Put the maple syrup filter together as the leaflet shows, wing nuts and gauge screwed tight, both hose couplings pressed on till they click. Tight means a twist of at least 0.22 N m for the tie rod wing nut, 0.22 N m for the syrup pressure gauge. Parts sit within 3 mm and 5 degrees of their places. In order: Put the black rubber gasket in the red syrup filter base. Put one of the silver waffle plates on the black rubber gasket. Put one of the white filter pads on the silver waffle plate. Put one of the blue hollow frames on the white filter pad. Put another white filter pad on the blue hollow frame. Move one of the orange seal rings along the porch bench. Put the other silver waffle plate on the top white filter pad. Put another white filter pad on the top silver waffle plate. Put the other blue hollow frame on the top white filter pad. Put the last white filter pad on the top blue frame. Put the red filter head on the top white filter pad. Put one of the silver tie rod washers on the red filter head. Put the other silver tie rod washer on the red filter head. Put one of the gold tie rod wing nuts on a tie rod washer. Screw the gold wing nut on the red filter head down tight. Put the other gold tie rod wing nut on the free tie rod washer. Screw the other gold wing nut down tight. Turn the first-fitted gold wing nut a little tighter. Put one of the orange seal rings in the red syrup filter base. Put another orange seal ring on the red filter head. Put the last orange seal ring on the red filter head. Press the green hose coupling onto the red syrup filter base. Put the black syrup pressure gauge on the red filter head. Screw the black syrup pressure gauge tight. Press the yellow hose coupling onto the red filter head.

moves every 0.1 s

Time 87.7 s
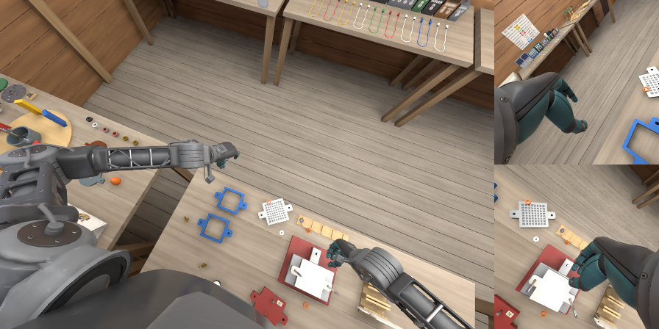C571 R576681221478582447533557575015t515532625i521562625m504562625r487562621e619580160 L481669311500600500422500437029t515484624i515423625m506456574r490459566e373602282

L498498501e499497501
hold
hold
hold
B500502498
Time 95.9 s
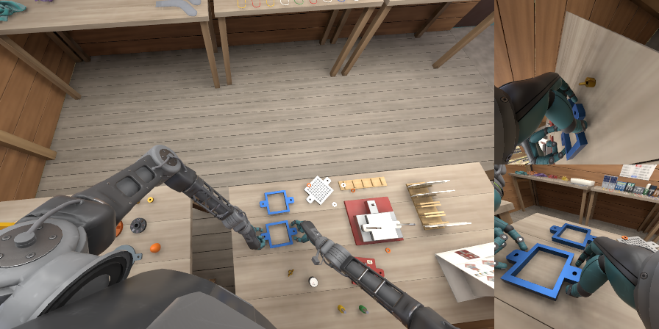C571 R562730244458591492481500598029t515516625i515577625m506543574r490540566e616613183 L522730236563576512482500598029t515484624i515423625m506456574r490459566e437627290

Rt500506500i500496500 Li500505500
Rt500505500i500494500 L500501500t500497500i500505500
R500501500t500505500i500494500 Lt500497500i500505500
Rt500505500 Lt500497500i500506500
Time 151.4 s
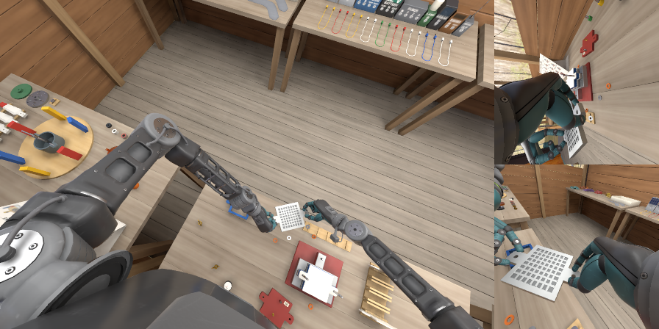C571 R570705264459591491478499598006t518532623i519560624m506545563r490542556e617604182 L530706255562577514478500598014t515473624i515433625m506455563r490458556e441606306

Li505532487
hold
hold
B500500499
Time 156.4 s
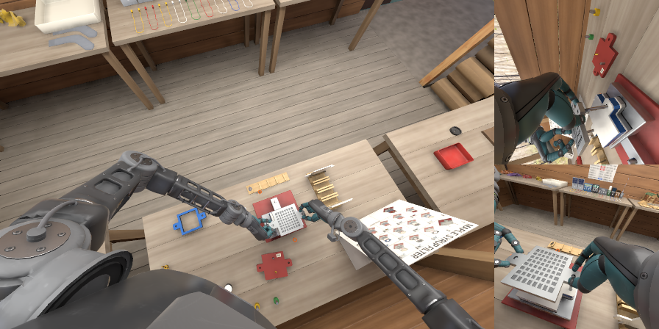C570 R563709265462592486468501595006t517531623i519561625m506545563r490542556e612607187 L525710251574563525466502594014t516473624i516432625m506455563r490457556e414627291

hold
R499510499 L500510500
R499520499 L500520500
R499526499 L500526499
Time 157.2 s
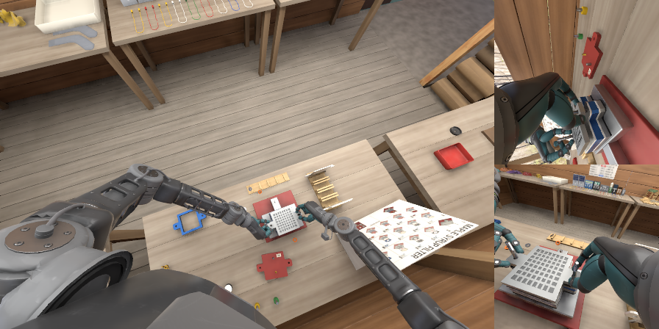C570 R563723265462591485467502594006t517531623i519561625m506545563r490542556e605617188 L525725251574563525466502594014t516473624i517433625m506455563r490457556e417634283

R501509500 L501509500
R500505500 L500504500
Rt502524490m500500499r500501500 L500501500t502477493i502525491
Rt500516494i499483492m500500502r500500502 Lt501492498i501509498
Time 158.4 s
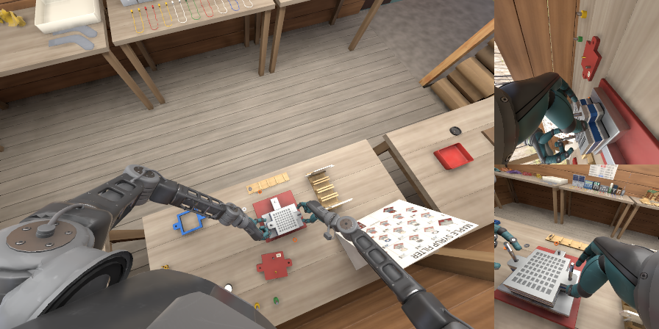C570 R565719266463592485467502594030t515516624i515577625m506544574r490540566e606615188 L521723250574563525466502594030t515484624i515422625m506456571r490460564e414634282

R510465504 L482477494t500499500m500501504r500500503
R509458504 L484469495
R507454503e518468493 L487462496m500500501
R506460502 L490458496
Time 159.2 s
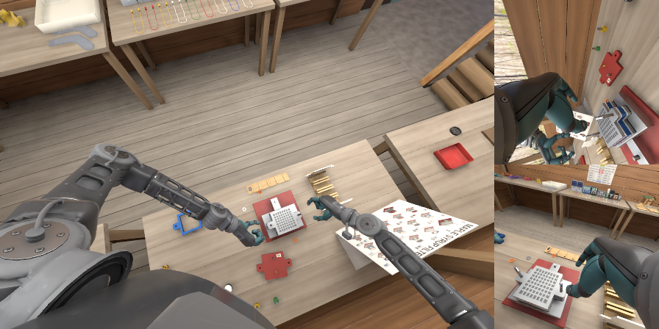C570 R569696268463592485467502594029t515516624i515577625m506544574r490540566e616599184 L512697247574563525466502594029t515484624i515422625m506456574r490459566e400620293

hold
R500500500
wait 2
Rt500497501i501504501m500500505r500500501
Rt500489502i502513502m499503521r500498513
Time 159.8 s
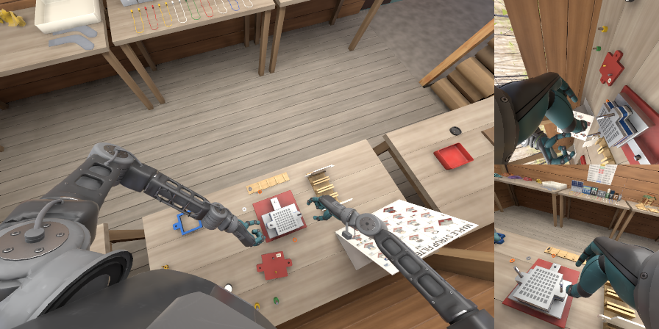C570 R569696268462592485467502594030t515516624i515578626m506544575r490540566e616599184 L512696247574563525466502594029t515484624i515422625m506456574r490459566e400619293

Rt500479500i504519501m498523542r498510539
Rt500477498i505523498m498554544r497547554
Rt500482497m499552529r496564541
Rm500538510r499549517
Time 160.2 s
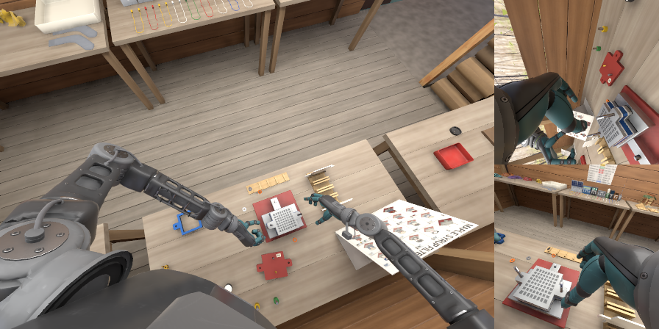C570 R569696268462592485467502594080t515494624i519601626m504578623r487564617e616599184 L512696247574563525466502594029t515484624i515422625m506456574r490459566e400619293

Rm500518500r501522500
Rr501511498
hold
R502500500t500505501i500492501m500494500r500497499
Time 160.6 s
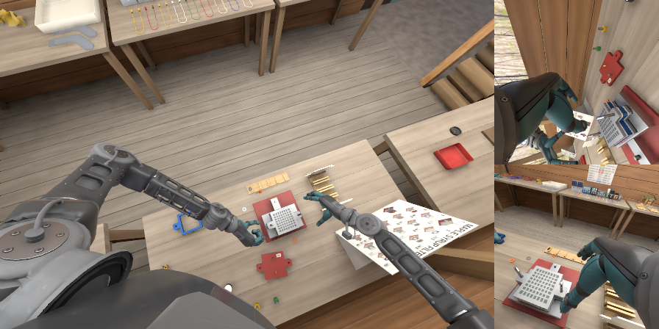C570 R569696268462592485467502594096t515488623i521605624m504606625r488605622e616599184 L512696247574563525466502594029t515484624i515422625m506456574r490459566e400619293

R511504502501500497500t500512501i500485501m500488500r500490499
R522508505502500494500t500516501i501486500m500488500r500489500
R535513508504500490500t500513500i501489500m500488500r500489500
R545517509505500488500t500512500i500488500m500488500r500488500
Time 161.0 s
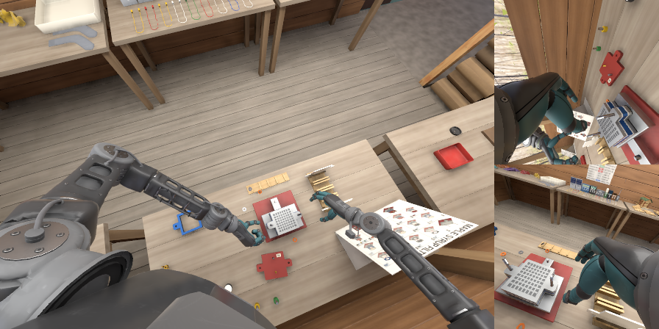C570 R578699270470595488467501594073t515503624i521589625m504593625r488593622e615599184 L512696247574563525466502594029t515484624i515422625m506456574r490459566e400619293

R551519509505500487500t500513500i500487500m500488500r500489500
R552519510506500486500t500513500i500488500m500488500r500488500e498505506
R551518511506500486500t500511500i500488500m500488500r500488500
R547517510505500487500t500510500i500489500m500488500r500488500
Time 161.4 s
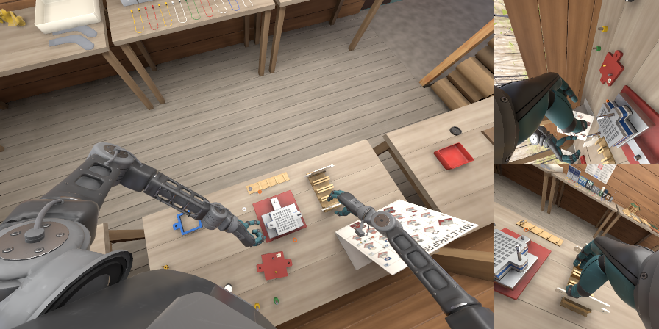C570 R598706273486599495467500594046t515516624i521575625m504579625r488579622e614602186 L512696247574563525466502594029t515484624i515422625m506456574r490459566e400619294

R536514507504500490500t500509500i500495500m500489500r500489500
R523510504503500493500t500507500i500496500m500495500r500495500
R513505502t500503500m500497500r500497500
R505502501501500498500
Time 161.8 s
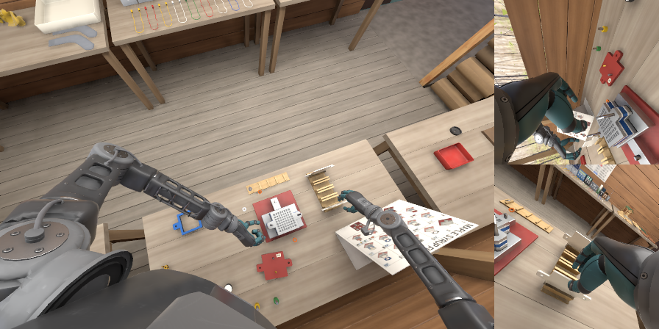C570 R612711276499600500467500594026t515526624i521567625m504568625r488568622e612606188 L512696247574563525466502594029t515484624i515422625m506456574r490459566e400619294

Rt501506498i500495499m500496499
R500500500t500503500i500498500m500499500
Rt500500501i500501500
Rt500498501
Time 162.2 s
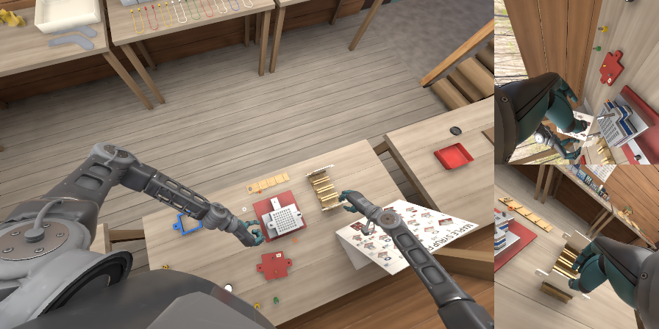C570 R613712276500600500467500594021t515529624i521564625m504566625r488567622e612606187 L512696247574563525466502594029t515484624i515422625m506456574r490459566e400619294

hold
hold
R501507501
R502514501
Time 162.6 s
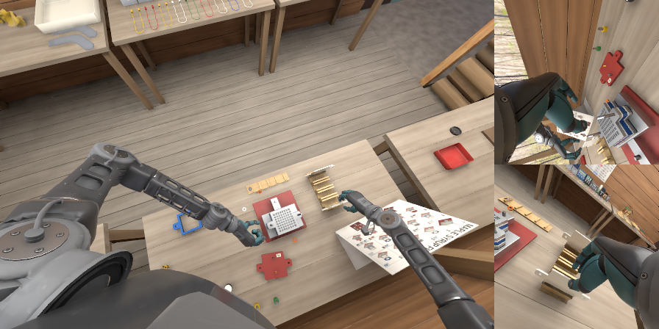C570 R613712277500600500467500594023t515528624i521566625m504566625r488567622e612606188 L512696247574563525466502594029t515484624i515422625m506456574r490459566e400619294

R501519501
R501519500
R501517500
R500514500t500505500i500495500m500495500r500494500
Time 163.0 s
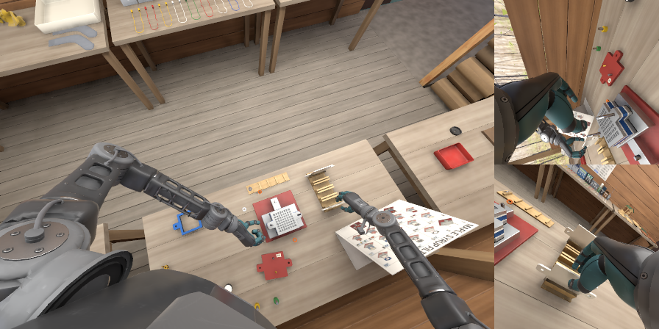C570 R613720277500600500467500594023t515528624i521566625m504566625r488567622e608613190 L512696247574563525466502594029t515484624i515422625m506456574r490459566e400619294

R500509501
R500504500t500505500i500495500m500495500r500494500
Rt500505500i500495500m500495500r500494500
Rt500504500i500495500m500495500r500494500
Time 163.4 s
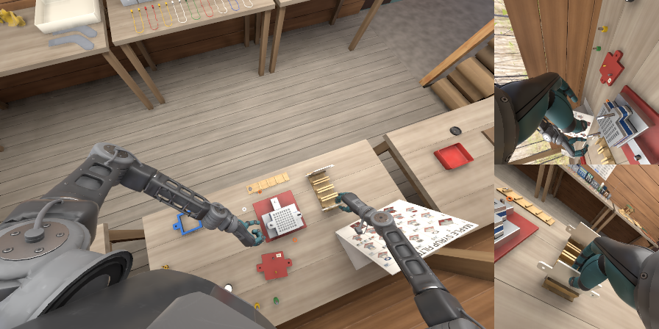C570 R613722277500600500467500594012t515533624i521560625m504560625r488560622e606615191 L512696247574563525466502594029t515484624i515422625m506456574r490459566e400619294

Rt500504500i500495500m500495500r500494500
Rt500505500i500495500m500495500r500494500
Ri500495500m500495500r500495500
Ri500495500m500495500r500499499
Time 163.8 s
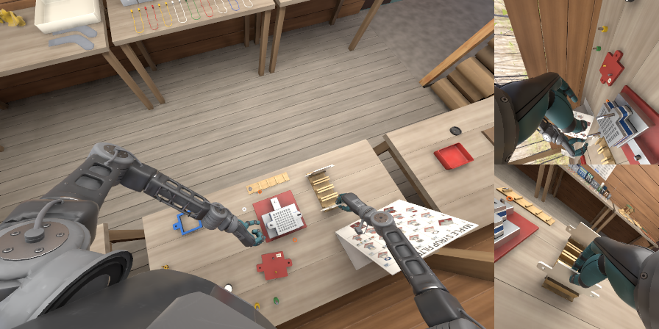C570 R613722277500600500467500594002t515537625i521555626m504555626r487554622e606615191 L512696247574563525466502594029t515484624i515422625m506456574r490459566e400619294

Rt500506498i500497499m500499499r500497499
Rt501512495i499496497m500499498
Rt501516494i499494497m500498498r500498499
R500499500i499494497m500497498r501497499
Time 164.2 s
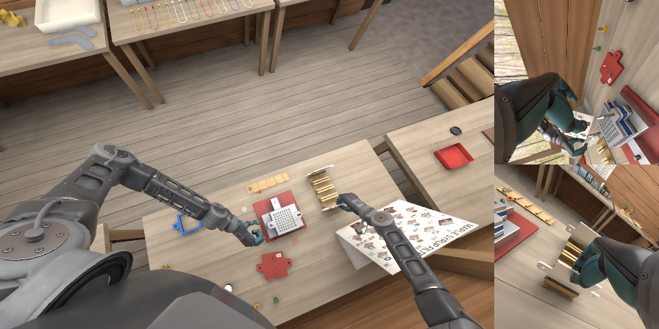C570 R613722277500600500467500594000t515539624i521553625m504554625r487553622e606615191 L512696247574563525466502594029t515484624i515422625m506456574r490459566e400619294

R500489500i500493497m500495498
R500477500i500492497e514479494
R501464500
R501455500m501496498r500496498
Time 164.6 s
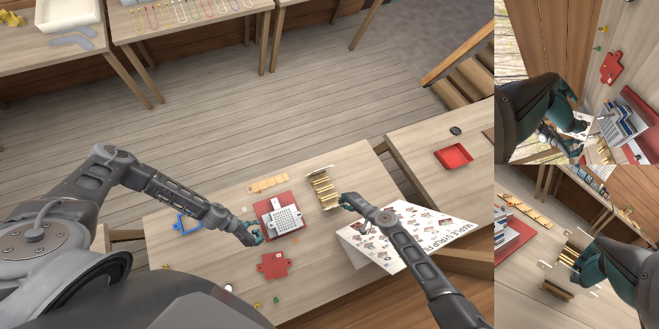C570 R613714277500600501467499594000t515539624i521553625m504553625r488552622e611607189 L512696247574563525466502594029t515484624i515422625m506456574r490459566e400619293

R500452499
R500455500
R500464500
R500474500r500499500
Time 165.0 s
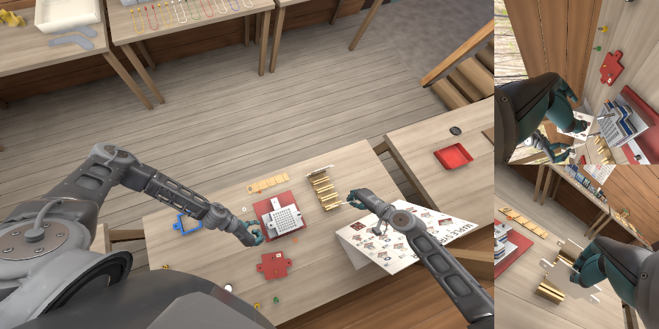C570 R613696277500600501467499594000t516539624i521554625m504553625r487551621e617595183 L512696247574563525466502594029t515484624i515422625m506456574r490459566e400619293

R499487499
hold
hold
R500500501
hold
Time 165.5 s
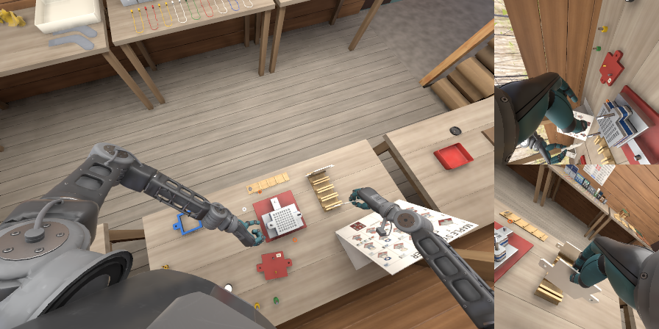C570 R613692277500600500467500594000t516539624i521554625m504553625r487551622e618593182 L512696247574563525466502594029t515484624i515422625m506456574r490459566e400619293

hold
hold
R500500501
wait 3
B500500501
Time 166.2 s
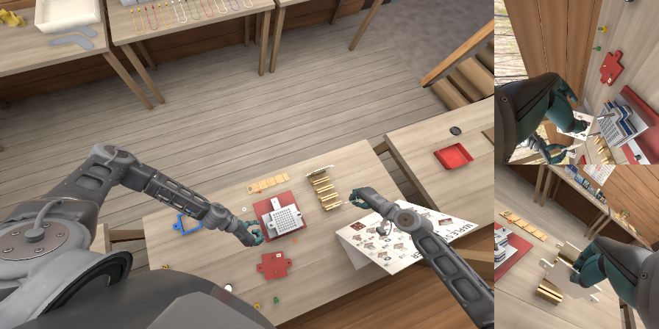C570 R613692277500600500467499594000t516539624i521554625m504553625r487551622e618593182 L512696247574563525466502594029t515484624i515422625m506456574r490459566e400619293

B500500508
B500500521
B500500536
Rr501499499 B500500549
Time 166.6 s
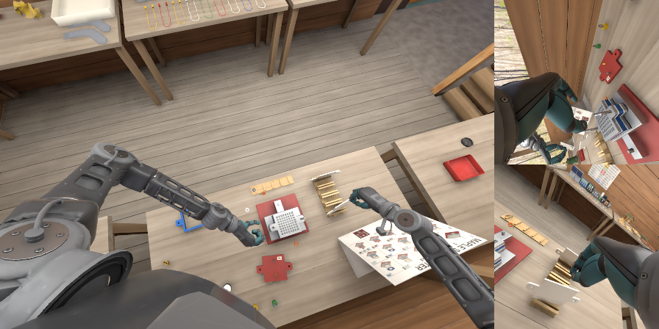C570 R619694280500600501465499594000t515544623i521552625m505551624r487550621e624595182 L518698248573563526465502594029t515484624i515422625m506456574r490459566e407621294

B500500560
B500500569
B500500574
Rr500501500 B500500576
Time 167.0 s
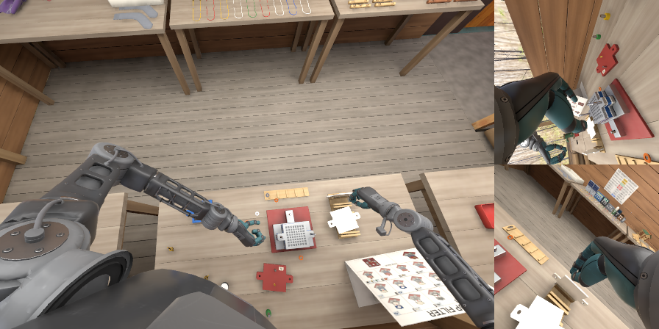C570 R614693278500600501467499594000t515544623i521552625m505551624r488549620e618594183 L513697249574563525467502594029t515484624i515422625m506456574r490459566e401620296

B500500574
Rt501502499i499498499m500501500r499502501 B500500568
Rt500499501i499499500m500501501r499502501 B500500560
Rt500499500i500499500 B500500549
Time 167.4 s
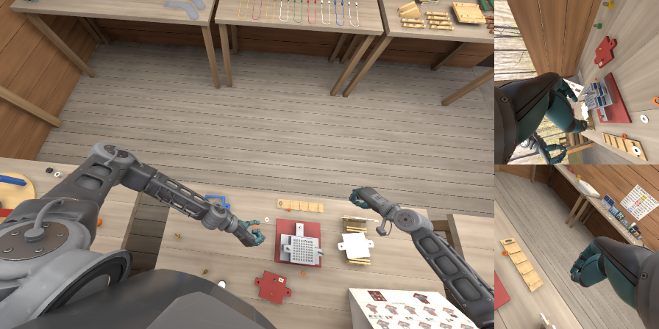C571 R612690271500600500467500594000t515542623i521553625m504552625r487552621e617591173 L511694241574563525466502594029t515484624i515422625m506456574r490459566e401617289

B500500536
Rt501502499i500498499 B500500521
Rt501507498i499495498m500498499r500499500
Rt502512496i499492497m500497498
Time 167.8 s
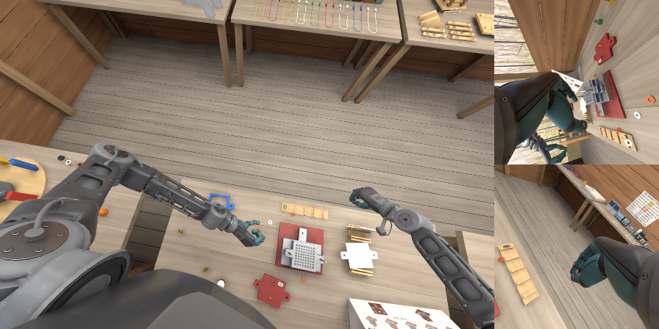C571 R616690277500600500465500594000t515543623i521552625m504552625r487552621e622591182 L515694245573563526465502594029t515484624i515422625m506456574r490459566e402618290

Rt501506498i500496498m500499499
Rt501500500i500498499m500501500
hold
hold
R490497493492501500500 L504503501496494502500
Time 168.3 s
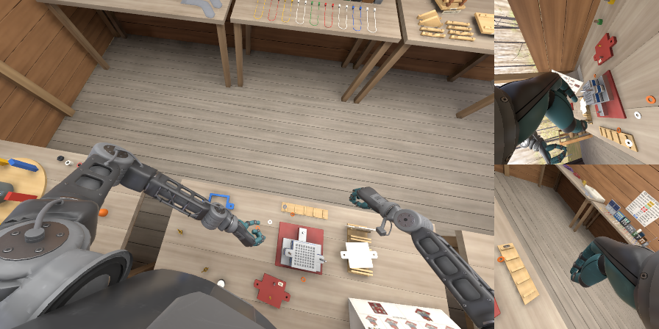C571 R616690276500600499466500594000t515542623i521552625m504552624r487551621e622591182 L515694245573563527464502593029t515484624i515422625m506456574r490459566e402618290

R480495485482503500500m500499500 L508506503491486505500
R474494479475505500500i500498500 L512509503487480508500
R470496475471506500500 L514510505486477509500
R468498474469507500500 L515511506485476509500
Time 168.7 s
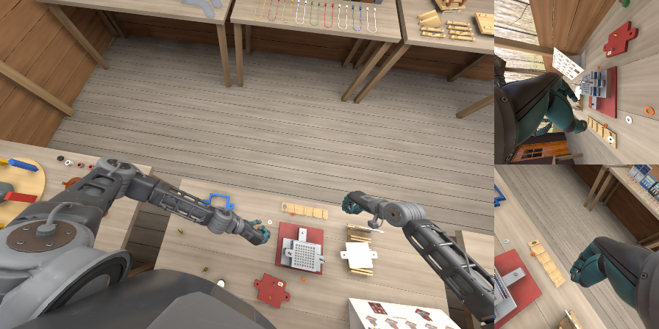C571 R606688267499595469471529591000t515542623i521553625m504552625r487551621e623588186 L519698247559574532441512580029t515484624i515422625m506456574r490459566e402625282

R468501473468507500500 L515512506484476509500
R467506473468506500500 L515512507484475509500
R467511473468506500500 L515511507485475510500
R466516472468506500500e487517537 L515511506485476510500
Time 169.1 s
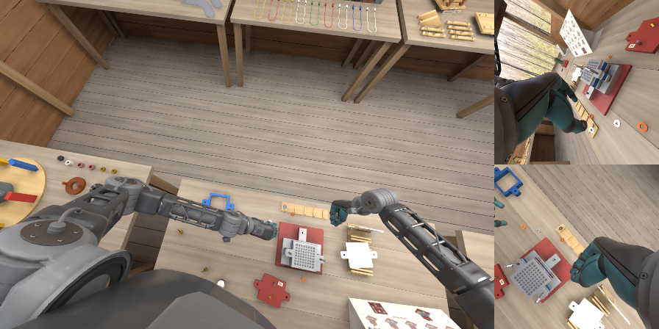C571 R591690253494568427481571567000t515542623i521552625m504551625r487551621e621591197 L525704250533590529413517546029t515484624i515422625m506456574r490459566e406633271

R466520472468506500500e482521538 L516511507485476509500
R467524472468506500500e477526536 L515512507485475509500
R467528471469506501500 L515512508485475509500
R468531471470506500500 L515512508485476509500
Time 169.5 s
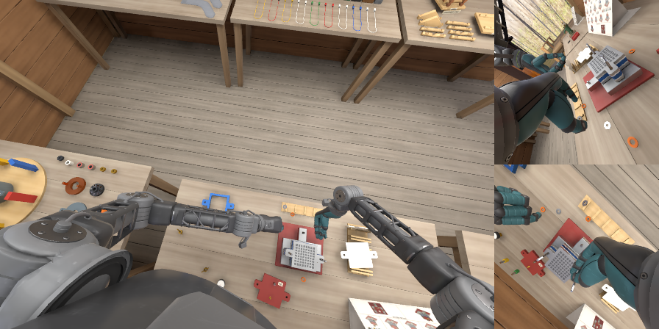C571 R577699239486528405486594530000t515542623i521552625m504551625r487551621e611602212 L531710253512598515401511509029t515484624i515422625m506456574r490459566e414640261

R470531472471506500500 L514511508485477509500
R475526478477504500500 L511509506488481507500
R483518485485503500500 L508507504492486505500
R492510492492502500500 L505504502496493503500
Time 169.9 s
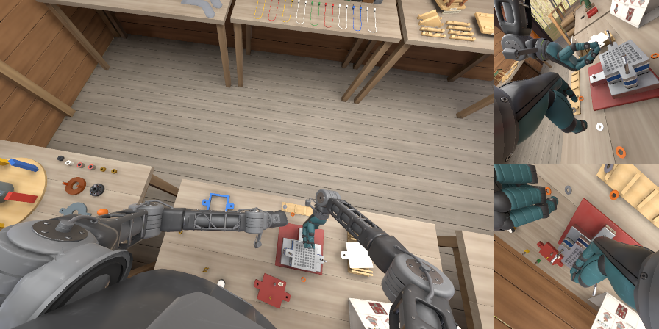C571 R567707231480499402487599502000t515542623i521552625m504551625r487551621e596616220 L535714255501600501401501483029t515484624i515422625m506456574r490459566e422644254

R498505497 L503501502498497501500
hold
R500500500 L500500500
hold
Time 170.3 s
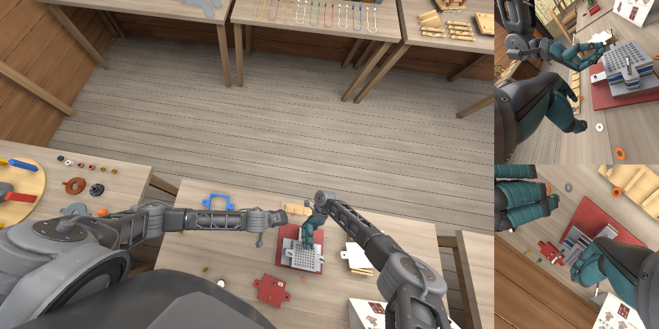C571 R567708230480498402487599501000t515542623i521552625m504551625r487551621e594617220 L535714255500600500402500482029t515484624i515422625m506456574r490459566e423644253

R500500500
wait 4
R500500499
hold
hold
hold
B500500501
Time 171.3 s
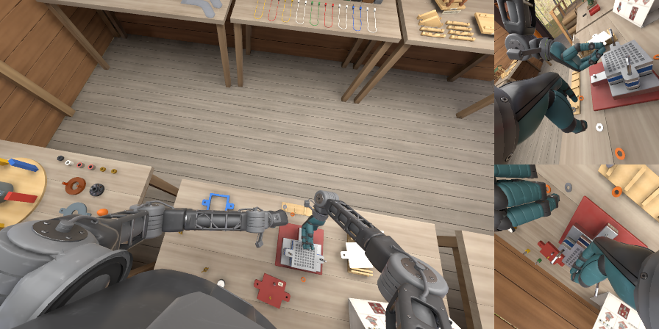C571 R567708230480498402487599501000t515542623i521552625m504551625r487551621e595617220 L535714255500600500402500482029t515484624i515422625m506456574r490459566e423644253

B500500510
B500500527
B500500545
B500500557
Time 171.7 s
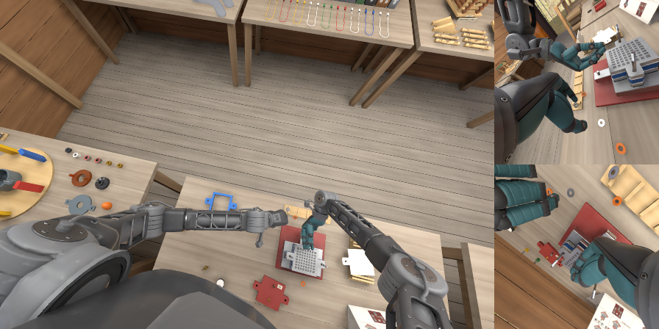C570 R568709232480498402487599501000t515542623i521552625m504551625r487551621e596618222 L536714256500600500402500481029t515484624i515422625m506456574r490459566e424644254

B500500562
B500500559
B500500548
B500500532
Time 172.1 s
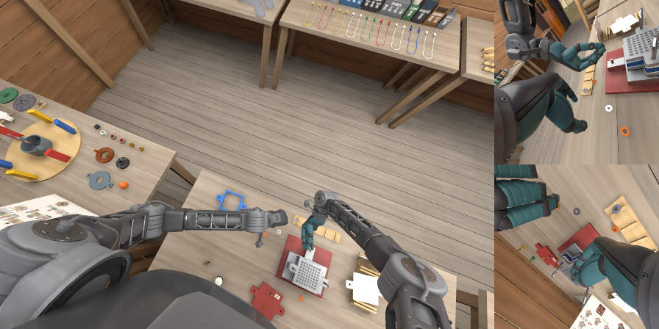C571 R564709230480498402487599501000t515542623i521552625m504551625r487551621e591618220 L532715255500600500402500482029t515484624i515422625m506456574r490459566e420645254

hold
hold
hold
hold
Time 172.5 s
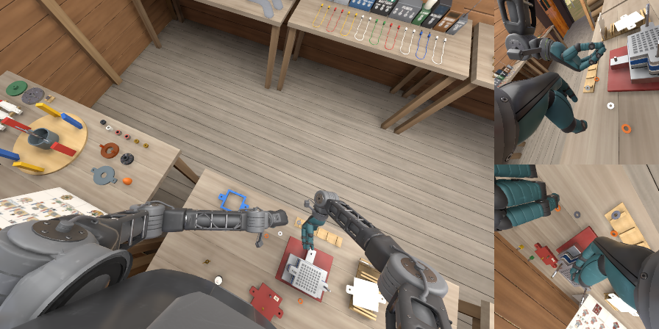C570 R563705232479498402487599501000t515542623i521552625m504551625r487551621e591614222 L532710257500600500401500483029t515484624i515422625m506456574r490459566e419641257

hold
R509503494503497501500
R519507488506493501500t500498501i500502500m500504501r500504500
R531512480510489501500t500491501i500508500m500510501r500508500
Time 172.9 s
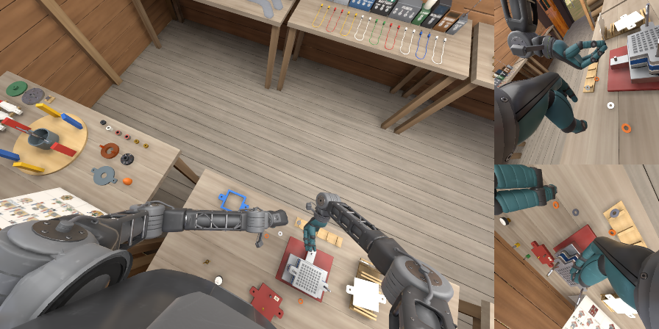C570 R567706229484502401486599504000t515541624i521553625m504552625r487552621e593613220 L532710257500600500401500483029t515484624i515422625m506456574r490459566e419641257

R538515476513486502500t500488501i500512501m500512501r500512500
R543516472514484502500i500510500m500509500r500511500
R544517471515484503500t500494500e523486475
R544517471515484503500
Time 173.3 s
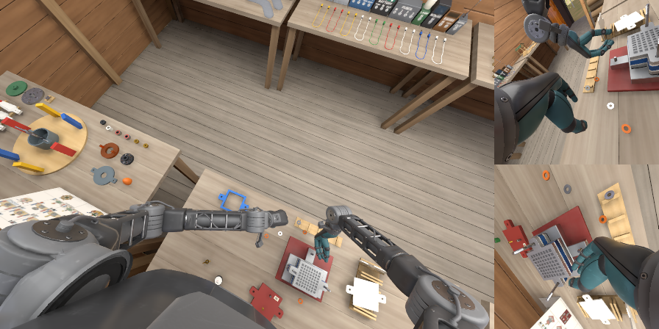C570 R585714218505521402480596520019t515530625i521564625m504564625r487564621e602609210 L531710257500600500401500483029t515484624i515422625m506456574r490459566e419641257

R545517471515484502500
R544518470515483502500
R544517470514484503500
R543516472514485503500
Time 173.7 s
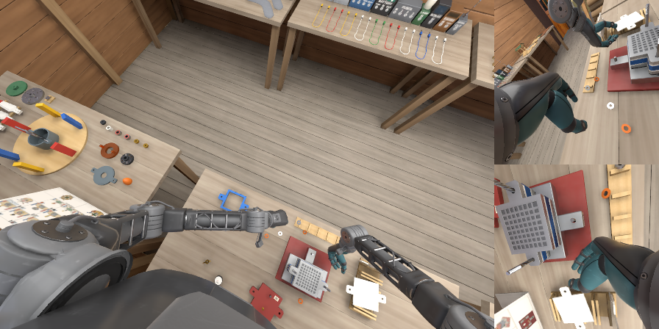C570 R602721208524539411471590532020t515529624i521564625m504564625r487565621e609604197 L532711257500600500401500483029t515484624i515422625m506456574r490459566e419641257

R540515474513486502500e510488475
R530512479510488501500
R520508487507492501500
R510504493504496501500
